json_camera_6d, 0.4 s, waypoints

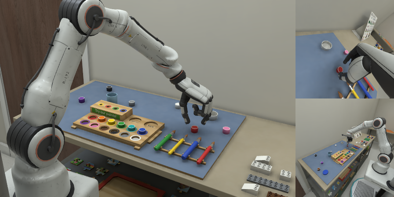R 194 86 1323, -1 91 41, 100 4 -7, 24, tips 21 34 177, 22 98 178, 9 61 106, -14 57 94, -30 55 85. Base. Camera 677, 1 -91 -41
{"arm": {"position": [0.194, 0.086, 1.323], "rotation": [0.081, -0.403, 0.911, 0.997, 0.042, -0.070], "gripper": 0.024, "thumb": [0.021, 0.034, 0.177], "index": [0.022, 0.098, 0.178], "middle": [0.009, 0.061, 0.106], "ring": [-0.014, 0.057, 0.094], "little": [-0.030, 0.055, 0.085]}, "base": [0.000, 0.000, 0.000]}

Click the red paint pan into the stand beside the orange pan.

{"arm": {"position": [0.191, 0.108, 1.332], "rotation": [0.081, -0.404, 0.911, 0.997, 0.042, -0.070], "gripper": 0.024, "thumb": [0.021, 0.036, 0.177], "index": [0.022, 0.097, 0.178], "middle": [0.009, 0.061, 0.106], "ring": [-0.014, 0.057, 0.094], "little": [-0.030, 0.056, 0.085]}, "base": [0.000, 0.000, 0.000]}
